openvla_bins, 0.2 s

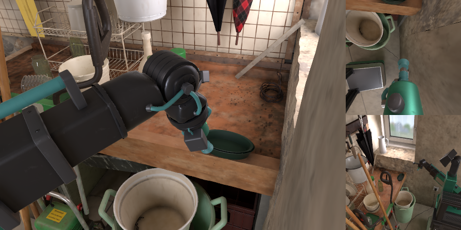R 67 65 538, 36 62 70, 93 -20 -30, 40. Camera 1364, -6 -81 -59

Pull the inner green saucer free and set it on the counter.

137 125 163 131 127 128 255
